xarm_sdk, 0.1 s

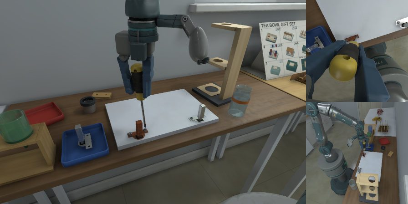R 440 29 162, 0 0 -100, -69 -72 0, 26. Base. Camera 88 210 378, 73 -43 -53, -50 -86 1
arm.set_servo_cartesian([440.3, 29.5, 162.0, -180.0, -0.3, -43.8])
arm.set_gripper_position(250)
base.move(0.0, 0.0, 0.0)

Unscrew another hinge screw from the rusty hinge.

arm.set_servo_cartesian([441.7, 31.2, 162.1, -180.0, 0.2, -73.3])
arm.set_gripper_position(175)
base.move(0.1, -0.2, 0.0)
